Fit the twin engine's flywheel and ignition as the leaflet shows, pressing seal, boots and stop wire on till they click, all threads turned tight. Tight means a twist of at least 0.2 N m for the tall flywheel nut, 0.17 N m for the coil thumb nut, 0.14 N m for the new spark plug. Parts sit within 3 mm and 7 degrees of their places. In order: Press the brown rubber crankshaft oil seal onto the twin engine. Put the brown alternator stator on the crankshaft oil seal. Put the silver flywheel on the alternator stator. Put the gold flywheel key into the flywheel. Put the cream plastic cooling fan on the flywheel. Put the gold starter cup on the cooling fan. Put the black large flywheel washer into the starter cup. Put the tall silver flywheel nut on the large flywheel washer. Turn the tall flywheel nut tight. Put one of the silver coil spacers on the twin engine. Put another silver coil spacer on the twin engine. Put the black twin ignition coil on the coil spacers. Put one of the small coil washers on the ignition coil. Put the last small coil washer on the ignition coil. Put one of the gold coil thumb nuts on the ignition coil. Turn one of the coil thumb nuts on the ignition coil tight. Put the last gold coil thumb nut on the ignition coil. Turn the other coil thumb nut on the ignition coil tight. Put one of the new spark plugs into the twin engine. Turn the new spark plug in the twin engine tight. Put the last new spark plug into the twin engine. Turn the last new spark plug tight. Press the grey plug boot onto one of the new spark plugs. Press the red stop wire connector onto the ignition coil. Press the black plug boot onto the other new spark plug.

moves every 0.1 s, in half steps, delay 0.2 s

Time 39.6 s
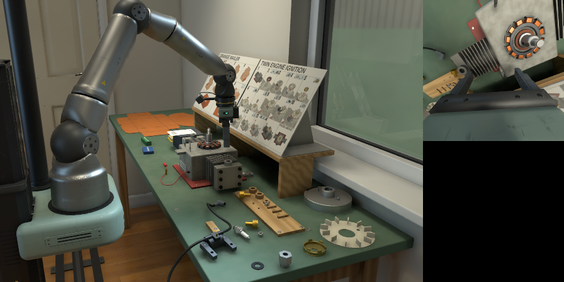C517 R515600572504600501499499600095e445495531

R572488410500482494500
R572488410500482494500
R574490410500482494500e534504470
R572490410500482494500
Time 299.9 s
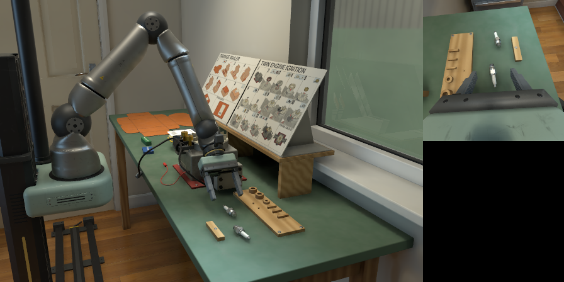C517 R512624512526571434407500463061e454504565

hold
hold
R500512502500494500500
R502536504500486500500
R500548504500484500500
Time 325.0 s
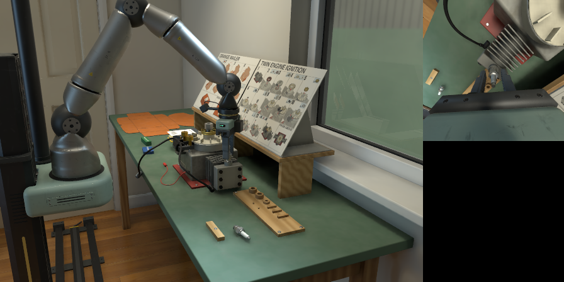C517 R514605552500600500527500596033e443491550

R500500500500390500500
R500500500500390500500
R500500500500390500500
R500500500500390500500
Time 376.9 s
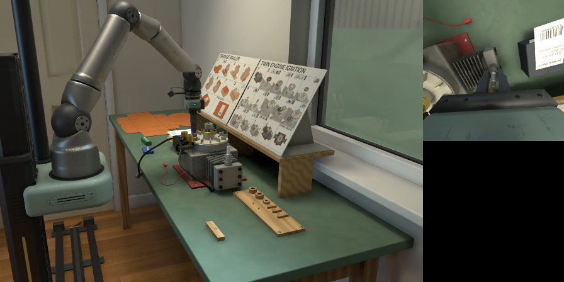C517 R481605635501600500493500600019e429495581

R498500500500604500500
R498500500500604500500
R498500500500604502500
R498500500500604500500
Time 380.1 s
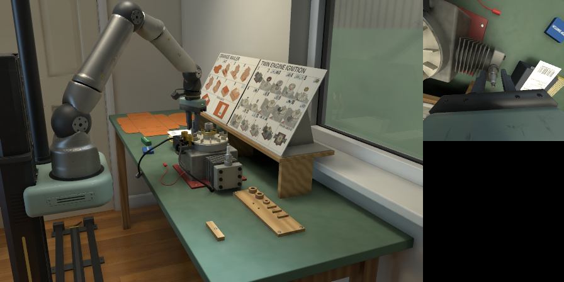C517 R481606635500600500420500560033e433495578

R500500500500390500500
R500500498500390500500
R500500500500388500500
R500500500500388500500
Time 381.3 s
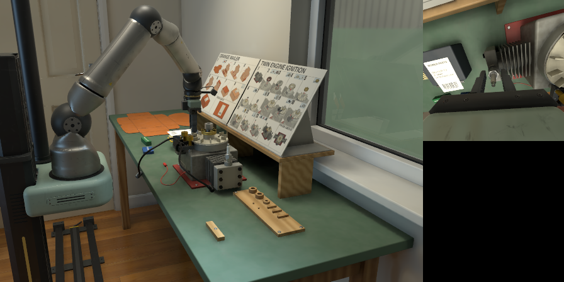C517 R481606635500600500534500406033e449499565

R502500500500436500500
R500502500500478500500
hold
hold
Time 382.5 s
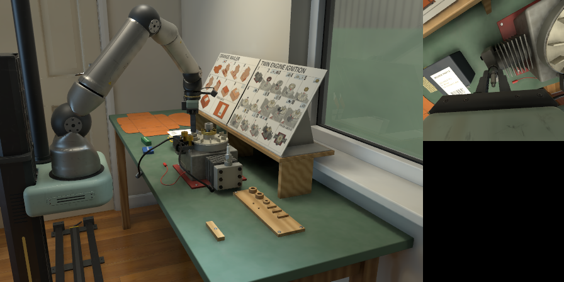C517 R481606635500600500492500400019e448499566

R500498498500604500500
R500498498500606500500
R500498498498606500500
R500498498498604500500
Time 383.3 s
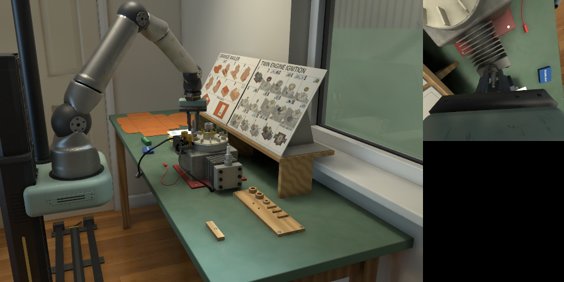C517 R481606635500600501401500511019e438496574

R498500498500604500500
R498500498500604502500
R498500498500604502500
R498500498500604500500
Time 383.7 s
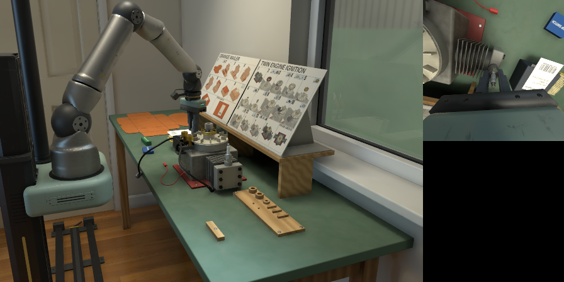C517 R481606635500600501438500579019e433495578

R496500498500606500500
R496500500500604502500e472504524
R496500500500604502500
R496500500500604500500
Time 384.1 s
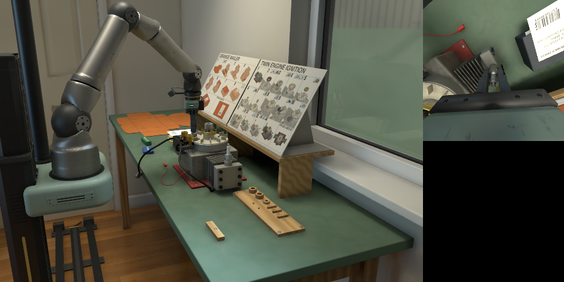C517 R481606635501600500514500599019e428495583

R498500500500604502500
R498500500500604502500
R498500500500604500500
R498500500500604500500
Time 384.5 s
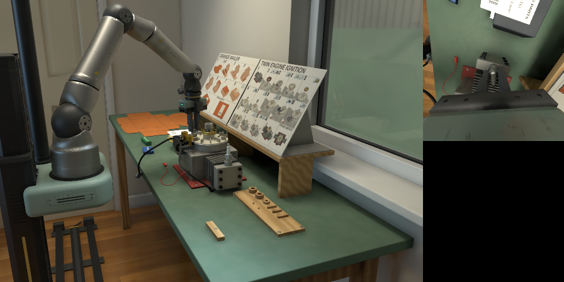C517 R481606635500600500580500559019e423497588

R498500502500604500500
R498500502500604500500
R498500502500604500500
R498500502500596500500
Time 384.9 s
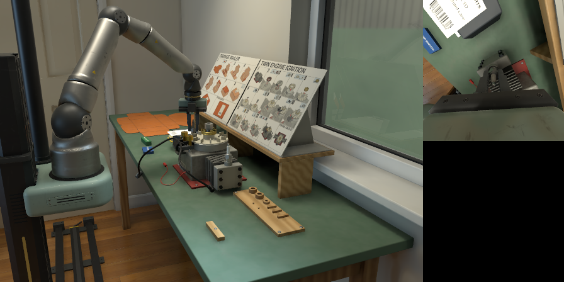C517 R481606635500600500599500484019e418498593

R500500500500560500500
R500500500500520500500
hold
R500500502500500500500
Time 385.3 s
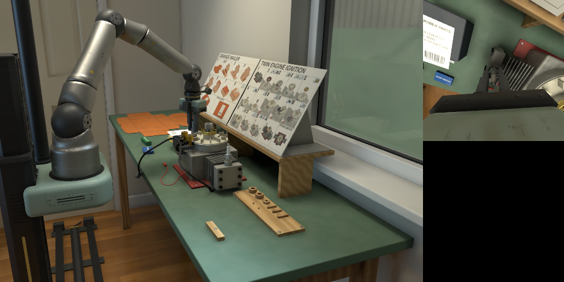C517 R481606635500600500575500434019e413501597

hold
R500500500500492500514
R500500500500452500500
R500500500500410500500
R500500500500392500500
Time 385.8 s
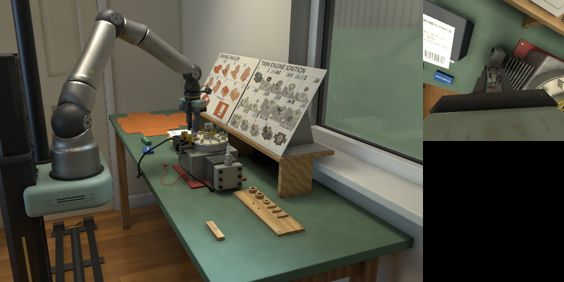C517 R481606635500600500579500439033e413501597

R500500500500390500500
R500498500500388500500
R500500500500388500500
R500500500500388500500
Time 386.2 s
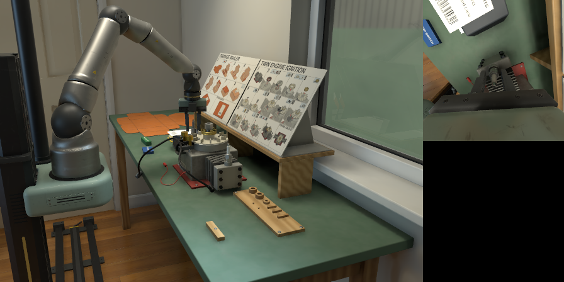C517 R481606635500600500599500515033e418498592

R500500498500390502500
R500500500500390502500
R500500500500388500500
R500500500500388500500
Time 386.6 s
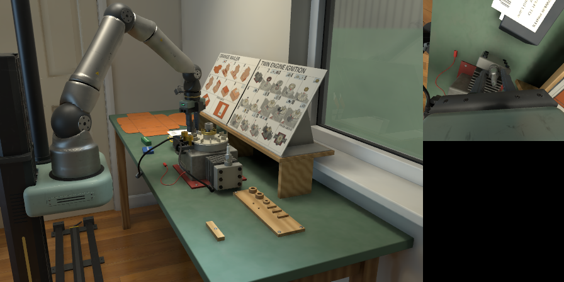C517 R481606635500600500554500584033e424496586

R502500500500390500500
R502500500500390500500
R500500500500388500500
R500500500500388500500
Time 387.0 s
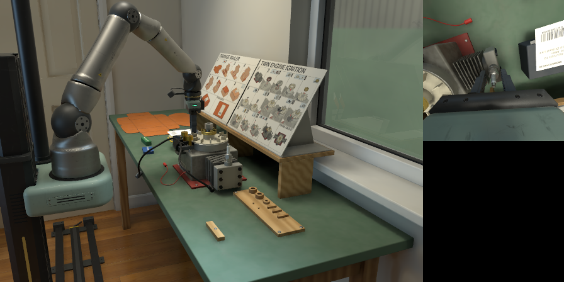C517 R481606635500600500472500596033e429495582

R500500500500390500500
R498500500500390500500
R498500500500388500500
R500500500500388500500
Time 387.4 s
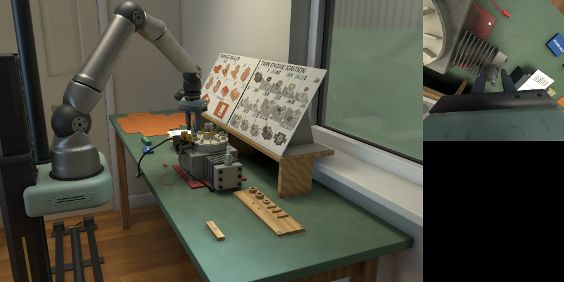C517 R481606635500600500409500542033e434495577

R502500500500390500500e520504486
R500500500500390500500
R498500500500388500500
R500500498500388500500
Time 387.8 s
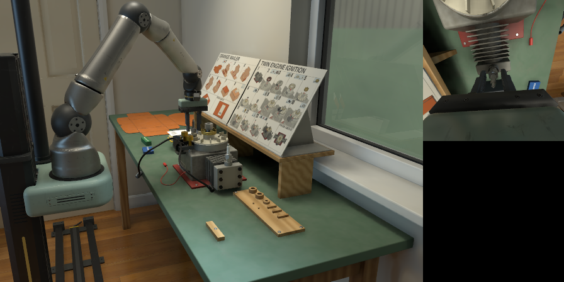C517 R481606635500600500409500459033e439496573

R500500500500390500500
R500500500500390500500
R502500500500388500500
R500500500500388500500
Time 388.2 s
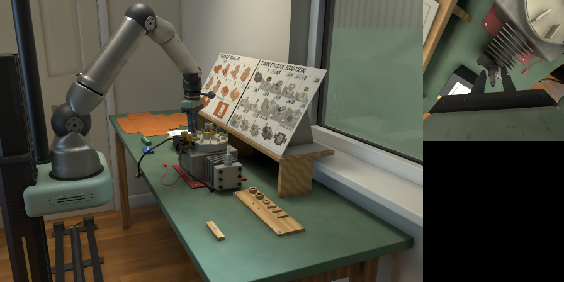C517 R481606635500600500470500404033e445497568

R500502500500388500500
R500500500500388500500
R500500500500398500500
R500500500500436500500
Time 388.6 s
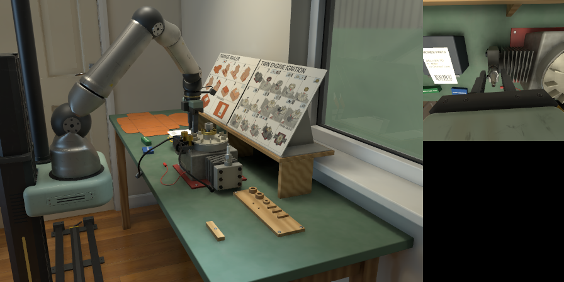C517 R481606635500600500553500415033e451500564

hold
hold
hold
R500500500500544500467
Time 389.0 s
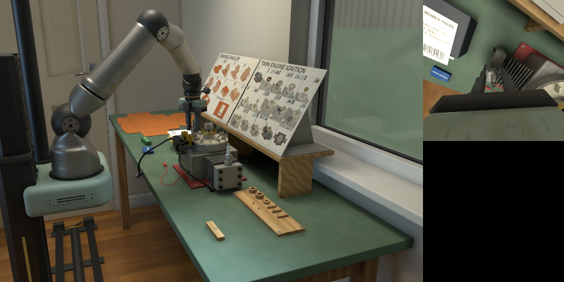C517 R481606635500600500581500442033e455502561

R500500500500588500500
R500500500500604500500
R500500500500606500500
R500500500500606500500
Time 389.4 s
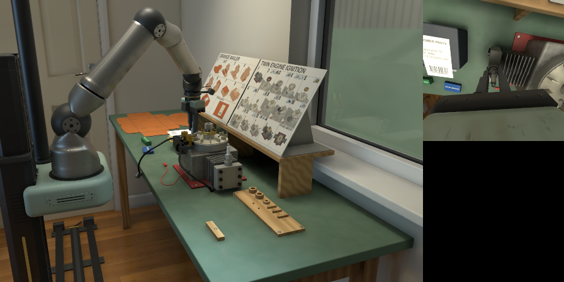C517 R481606635500600500550500413019e453501563

R500500500500604500500
R500500500500604500500
R500500500500604500500
R500500498500604500500
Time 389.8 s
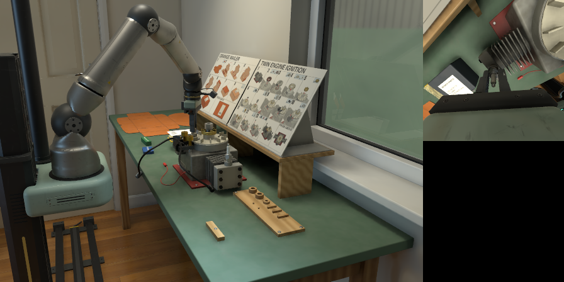C517 R481606635500600500472500404019e447498567

R500500498500604500500
R500500498500604500500
R500500498500604500500
R500500498498604500500
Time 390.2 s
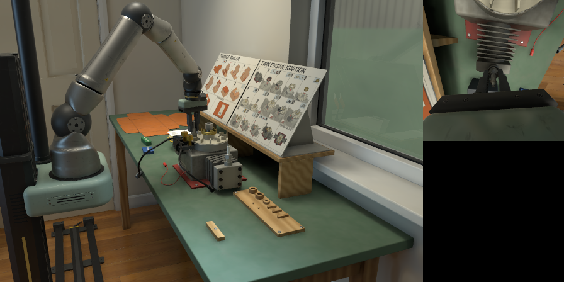C517 R481606635500600500412500453019e441496571

R498500498498604500500
R498500498500604500500
R498500498500606500500
R498500498500604500500
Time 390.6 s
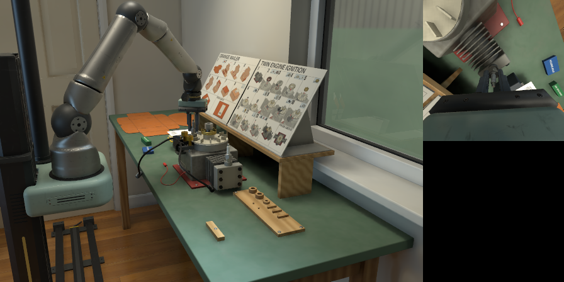C517 R481606635500600500405500530019e436496575

R498500498500604500500
R498500498500604500500
R498500498500604502500
R498500498500604502500
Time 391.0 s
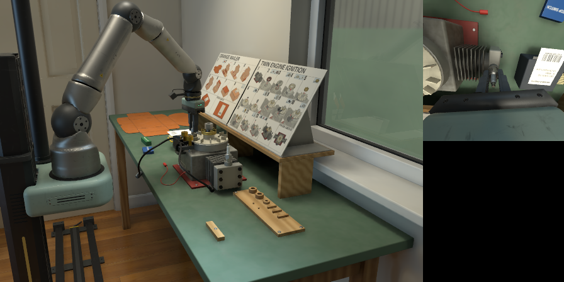C517 R481606635501600500455500589019e432495580

R498500500500604500500e472504526
R498500500500604500500
R498500500500604500500
R498500500500604500500
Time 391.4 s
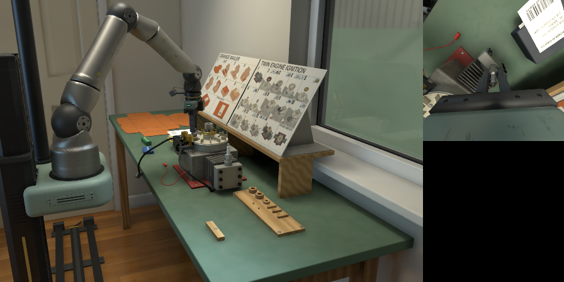C517 R481606635500600500533500594019e426496584

R498500500500604500500
R498500500500604500500
R498500500500604500500
R498500500500606500500
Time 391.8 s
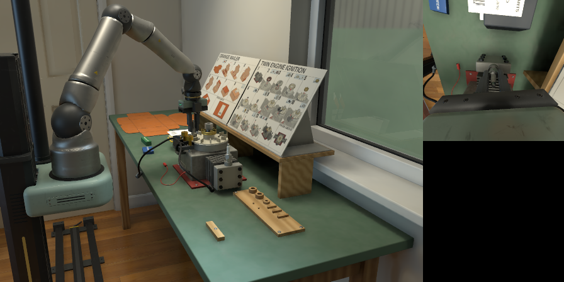C517 R481606635500600500590500543019e421497589

R498500500500602500500
R500500500500492500500
R500500500500448500500
hold
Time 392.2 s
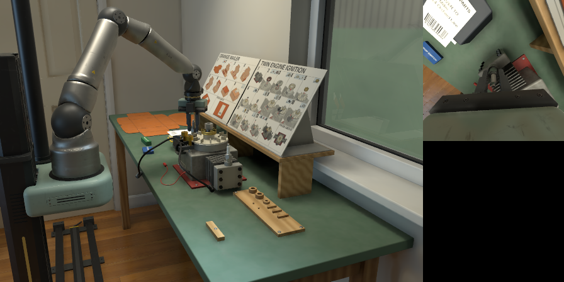C517 R481606635500600500598500478022e416499594

hold
hold
R500500500500508500500
R500500500500516500500
hold
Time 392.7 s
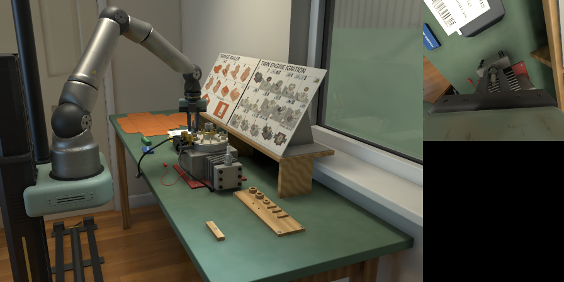C517 R481606635500600500600500500020e418498592

hold
hold
R500500498500506500512
hold
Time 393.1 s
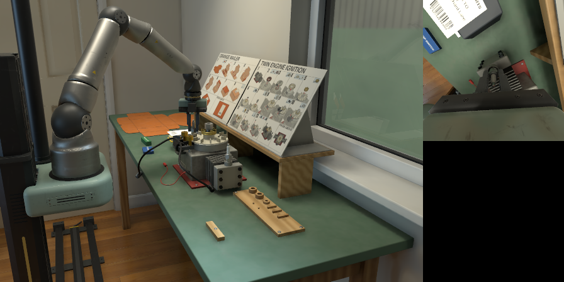C517 R481606635500600500600500495021e418498593

hold
hold
R498490500
R498470496
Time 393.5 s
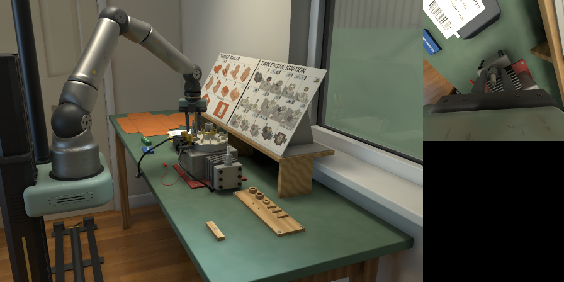C517 R481606635500600500600500492033e418498593

R492460478
R482466450
R456480442
R424496460
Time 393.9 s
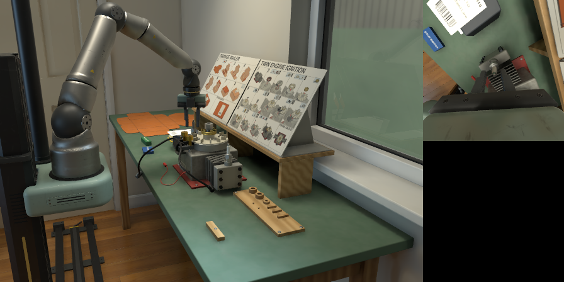C517 R480600631500600500600500492033e416495589

R402506476
R398508480
R398506482
R400508484
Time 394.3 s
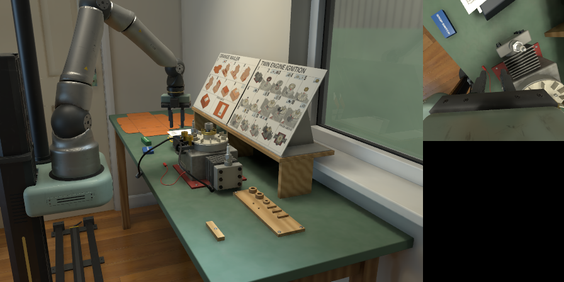C517 R463600622500600500600500492033e407487578

R414508484
R436506488
R460502494
hold
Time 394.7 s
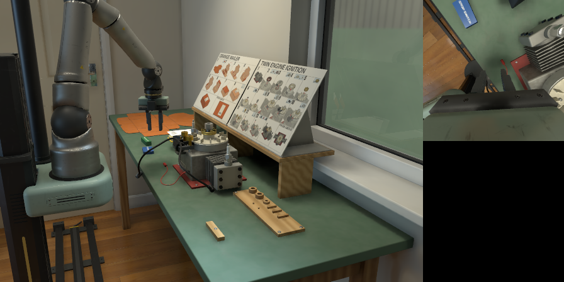C517 R443601619501600500600499492033e399482568

hold
hold
hold
B500499500
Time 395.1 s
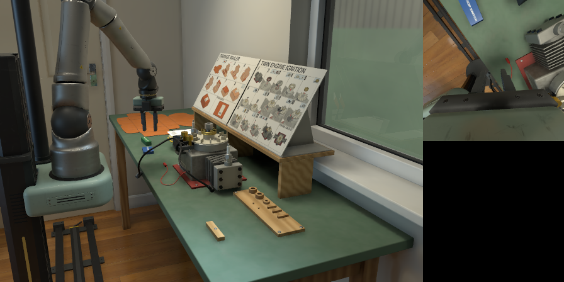C517 R439601618500600500600500492033e398481566

B500491500
B500476500
B500461500
B501451500
B501449500
